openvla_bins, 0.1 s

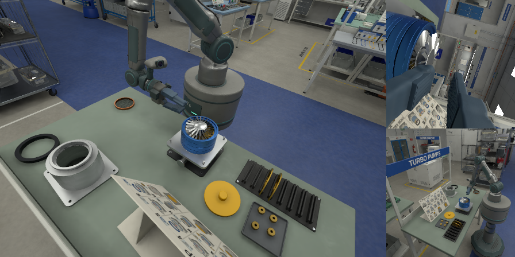R -42 -97 713, 82 52 -25, 18 -64 -74, 22. Base. Camera 647, 10 -72 -69

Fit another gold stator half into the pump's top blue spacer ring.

135 130 125 138 120 125 63 128 128 128
